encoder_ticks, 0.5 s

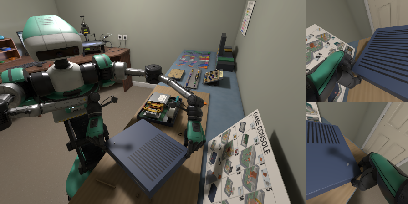R joints 110 12 -101 115 54 -100 137, 454 58 105, 24 15 -96, 85 -51 13, 18, tips 13 24 124, 14 70 125, 7 45 63, -10 42 56, -22 41 51. L joints 98 53 -91 57 127 -53 -35, 673 332 104, 1 -27 -96, -87 48 -15, 17, tips 11 -27 124, 14 -72 125, 6 -45 62, -10 -43 56, -22 -42 51. Torso joints 203. Base. Camera 957 -10 644, -70 44 -55, 54 84 -1
3300,2182,898,3357,2661,914,3612,18,13,24,124,14,70,125,7,45,63,-10,42,56,-22,41,51,3163,2652,1012,2691,3488,1440,1649,17,11,-27,124,14,-72,125,6,-45,62,-10,-43,56,-22,-42,51,203,0,0,2048

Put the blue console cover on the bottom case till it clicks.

3301,2184,899,3355,2656,922,3608,3,17,40,120,18,54,121,7,45,63,-11,42,56,-21,41,52,3165,2653,1011,2704,3489,1439,1654,2,18,-42,120,18,-53,121,6,-44,63,-10,-43,56,-21,-41,52,203,-25,53,1977
